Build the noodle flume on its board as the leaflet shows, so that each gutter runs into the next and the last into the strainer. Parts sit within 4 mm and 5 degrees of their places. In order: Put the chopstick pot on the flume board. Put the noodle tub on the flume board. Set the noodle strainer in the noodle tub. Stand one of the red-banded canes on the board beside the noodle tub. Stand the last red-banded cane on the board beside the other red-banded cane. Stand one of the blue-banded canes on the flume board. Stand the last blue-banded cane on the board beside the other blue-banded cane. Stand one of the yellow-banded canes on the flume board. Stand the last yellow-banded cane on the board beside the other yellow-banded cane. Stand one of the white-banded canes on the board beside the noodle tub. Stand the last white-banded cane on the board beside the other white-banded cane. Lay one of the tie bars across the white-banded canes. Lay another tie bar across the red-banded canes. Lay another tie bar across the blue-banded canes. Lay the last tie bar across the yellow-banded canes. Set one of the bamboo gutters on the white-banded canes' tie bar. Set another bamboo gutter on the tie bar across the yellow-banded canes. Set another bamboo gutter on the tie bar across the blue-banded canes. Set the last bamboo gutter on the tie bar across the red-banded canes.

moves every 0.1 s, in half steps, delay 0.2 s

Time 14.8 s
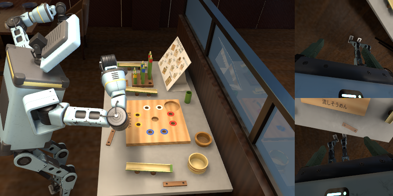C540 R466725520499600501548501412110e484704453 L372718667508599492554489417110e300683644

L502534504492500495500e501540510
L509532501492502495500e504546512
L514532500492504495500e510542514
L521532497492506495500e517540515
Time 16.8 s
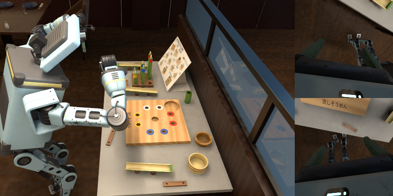C540 R466725520499600501548501412110e484704453 L404731658505599486523486404110e328704657

L518486494510506504500e523478500
L517484496511506502500e519480500
L513486499508504503500e519480500
L510490499508504503500e513484501
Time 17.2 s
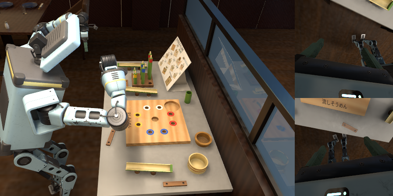C540 R466725520499600501548501412110e484704453 L408727657502600494518494402110e333699657

L507488500506502501500e510486499
L506492499504502500500e507492500
Le504496500
hold
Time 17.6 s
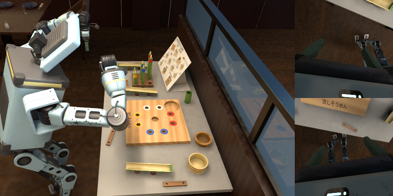C540 R466725520499600501548501412110e484704453 L410724657500600500516500401110e336695657

hold
B502500499
B508501495
B517501488
B528502480
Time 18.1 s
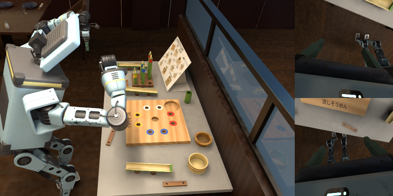C540 R466725519499600501548501412110e484704453 L411724656500600500516500401110e337695657

B539503473
B548503467
B555503463
B561503459
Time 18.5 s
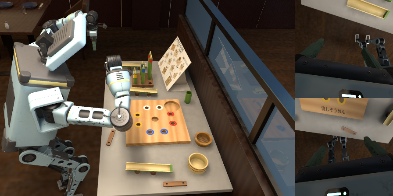C540 R475725519500600501543501410110e489704452 L427724659501600500510500401110e354695664

B565503456
B567503454
B568503453
B567503453
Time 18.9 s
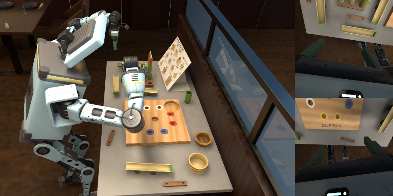C540 R498725519500600501532501405110e503704450 L467724663500600500498500400110e394695677

B564503455
B560503458
B554503463
B547502468
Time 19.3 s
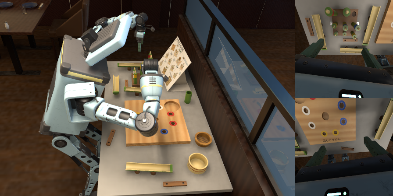C540 R523725514500600501519501402110e518704445 L512725661500600500484500401110e442695685

B538502474
B529502480
B518502487
B508501494
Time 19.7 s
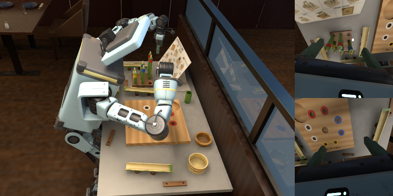C540 R540725508499600501509501400110e528704440 L545725656500600500474500403110e476695686

hold
hold
hold
hold
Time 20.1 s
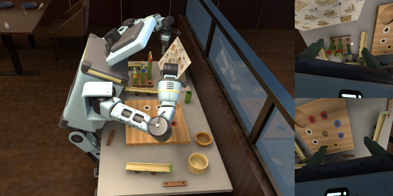C540 R544725507500600501506501400110e531704439 L552725654500600500472500404110e485695686

hold
hold
hold
L508508486
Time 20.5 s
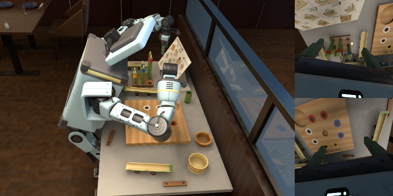C540 R544725507500600501506501400110e530704439 L551725654500600500472500404110e484695686

L522520472
L539532453500498500500
L551540437500496500460
L557548427
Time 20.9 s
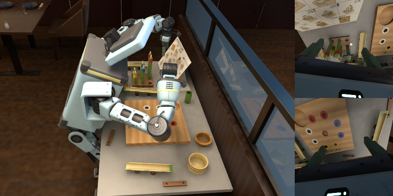C540 R543725507500600501506501400110e531704439 L553726651500600500472500404110e487696685

L559550424500496500500
L560550422500496500500e567506452
L560552422e570506445
L561554425500498500500e564512443
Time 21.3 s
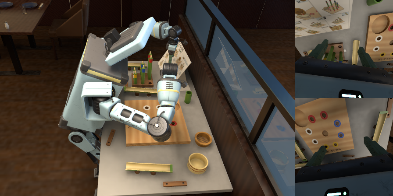C540 R543725506500600501506501400110e531704439 L565736636500600500475500403080e500697678

L562556428500496500500
L561562432501496498500
L559566436501496498500
L559572440
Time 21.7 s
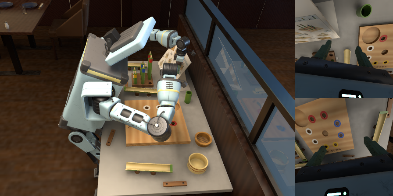C540 R543725506500600501506501400110e531704439 L578748620499600500477500403070e515700665

L558574442498498499500
L553574448499496497500
L547570459501496498500
L533554473e524522447
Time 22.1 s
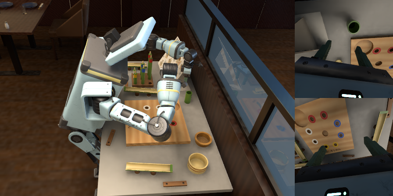C540 R543725506500600501506501400110e531704439 L592765605499600500479500402070e528709646

L519536484
L510518495
hold
hold
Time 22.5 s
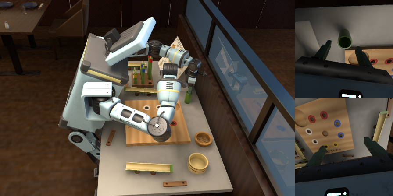C540 R544725506500600501506501400110e531704439 L598774599500600500480500402070e531713638

hold
L500512500500498500500
L500526500
L498538499
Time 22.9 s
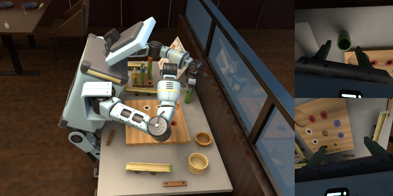C540 R543725507500600501506501400110e531704439 L598775599500600500480500402070e531713638

L500542500
L500538500
L500528500
L500514500
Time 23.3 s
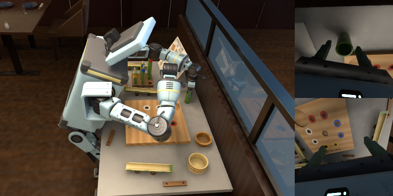C540 R543725507500600501506501400110e531704439 L598783599500600500481500402070e531717637

hold
hold
L500500500500500500460
L500500500500500500460
L500500500500500500460
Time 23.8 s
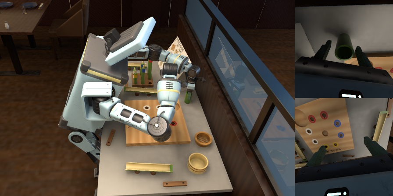C540 R543725507500600501506501400110e531704439 L598786599500600500481500402070e531719636

L500500500500500500460
L500500500500500500460
L500500500500500500490
L500500500500500500490
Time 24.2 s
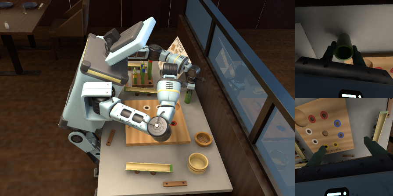C540 R543725506500600501506501400110e531704439 L598786599500600500481500402045e531719636

L500500500500500500490
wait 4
L500484500
L500466500
L500454500
L498454496e500472507
L485460486e501474510
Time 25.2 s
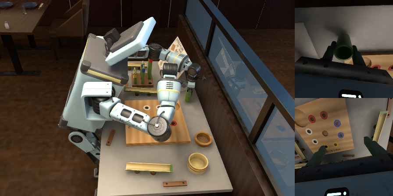C540 R543725507500600501506501400110e531704439 L598782599500600500481500402045e531717637

L470468472e494480517
L450470455e491482522
L434470443e493482519
L427472436e497484512
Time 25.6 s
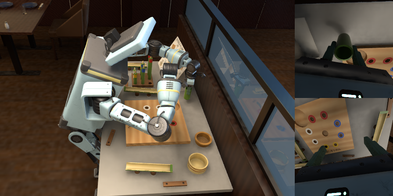C540 R544725507500600501506501400110e531704439 L594774595501600500481500402045e530712640

L425474432499500502500e499486506
L424482433e501492498
L424488433e503494492
L423500431e506500487
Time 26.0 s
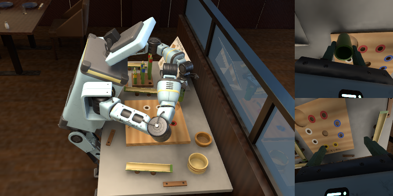C540 R543725506500600501506501400110e531704439 L578768581500600500481500402045e529709643

L421510430e509504478
L421512430
L422508432
L420510431
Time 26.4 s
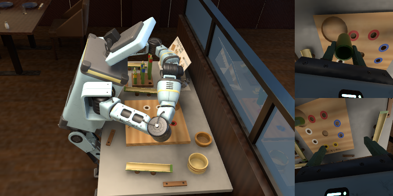C540 R543725506500600501506501400110e531704439 L561769567500600500481500402045e530708640

L422510432
L427510436501502503500
L434512443e511502448
L453512459
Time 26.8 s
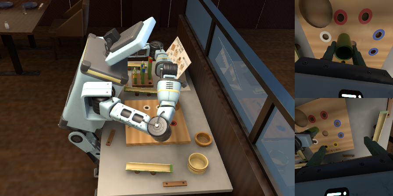C540 R543725507500600501506501400110e531704439 L544771553500600500481500402045e533710631

L471510475
L487506487
hold
hold
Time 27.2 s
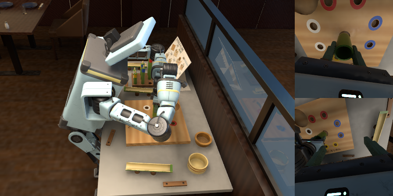C540 R543725506500600501506501400110e531704439 L534773545499600500480500402045e535711623

hold
L500512500501500498500
L500524500
L498530499503500499500
L500530500
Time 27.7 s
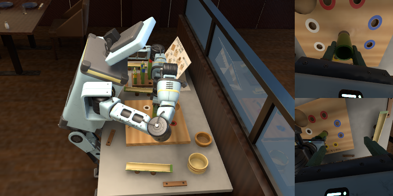C540 R543725507500600501506501400110e531704439 L534774545500600500480500402045e535712622

L500530500
L499530502501500498500
L500526500
L500520500
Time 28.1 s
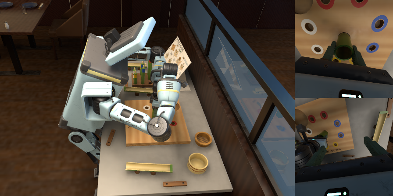C540 R543725506500600501506501400110e531704439 L534782545500600502480502402045e535717621

L500512500
hold
hold
L500502500500500500519
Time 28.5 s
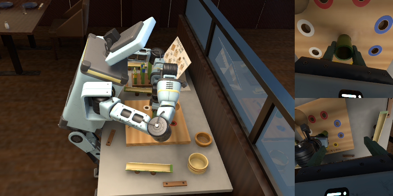C540 R543725507500600501506501400110e531704439 L534785545501600502480502402045e534718621

hold
hold
hold
R504506493500502500500 L500490500
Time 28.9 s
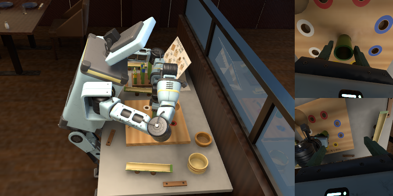C540 R543725506500600501506501400110e531704439 L534785545501600502480502402064e534718621

R513516482500506500500e485494479 L500474500
R525532464500514500500e469484459 L502458501
R538548446500520500500e455482444 L502452501
R547560433500524500460e452496444 L500448512
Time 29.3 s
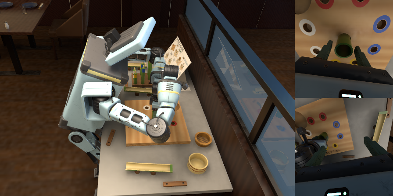C540 R546727504500600501503501400110e529704437 L534782545501600502480502402064e535717621

R552564429500526500460e457514452 L498450529
R553564427500528500460 L499444554
R553566427500528500460 L499440573499500502500
R553568427499528497461 L499434582e476458584
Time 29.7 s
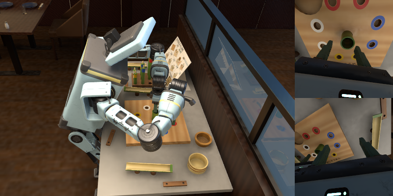C540 R557742487499600501482501402071e518705424 L534769551501600502480502402064e534709628

R552570429499526497500 L498434586e469458584
R552570429500526500500 L498434586e463460583
R551570430500528500500 L498434586500500500500
R551572430498528499500 L498436586
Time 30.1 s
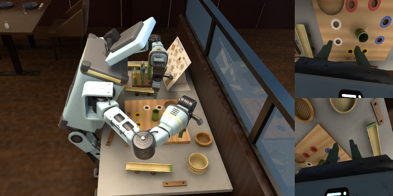C540 R567755474500600501465501406032e514709420 L534756567501600501480501402064e529703642

R550574432498528499500 L497434588
R547574435500526500500 L497434588
R543570442501524498500 L500436587499500502500
R536560454499520497500 L499438589
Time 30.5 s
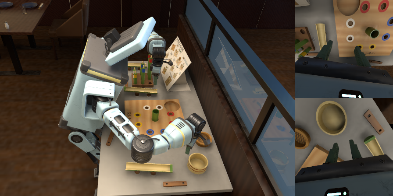C540 R577771458499600500446500416032e512714419 L534742585501600501481501402064e519696659

R524546470498516499500 L498440591
R513528487 L496444594e430484555
L496452597500500500500e432494549
L499460600e431504546
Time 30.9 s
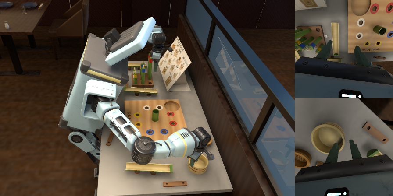C540 R584783449499600500435500424032e513719420 L533729604500600500481500402064e506693673

R500500500500502500500 L498472605e431512542
L498484602e432514538
L497504595e438520532
L498516574
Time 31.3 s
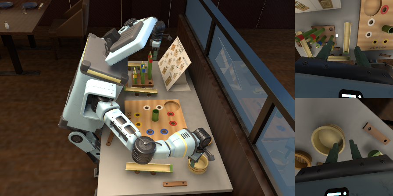C540 R584783449500600500435500424032e514719421 L533721629500600500481500402064e486694685

R500500500 L499522547
L501520522
L501510506
L500504500
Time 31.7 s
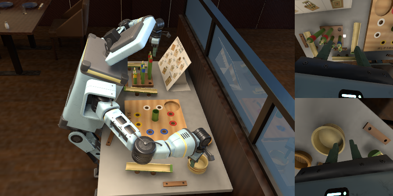C540 R584783449500600500435500424032e514719421 L533724640500600500481500402064e479698689

hold
hold
R500512500
R501526498
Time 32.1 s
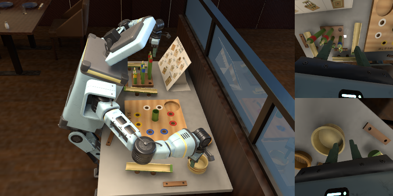C540 R584783449500600500435500424032e514719421 L533725640500600500481500402064e478698689

R501538498
R503540499
R502536501
R502528501
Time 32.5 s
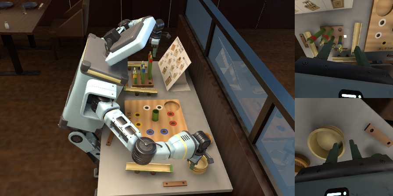C540 R584789449500600500435500424032e514721421 L533725640500600500481500402064e478698689

R500514500
hold
hold
R500500500500498500468
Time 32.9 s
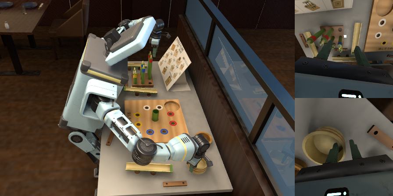C540 R585794449500600500435500424032e514724422 L533725640500600500481500402064e478698689

hold
hold
hold
hold
hold
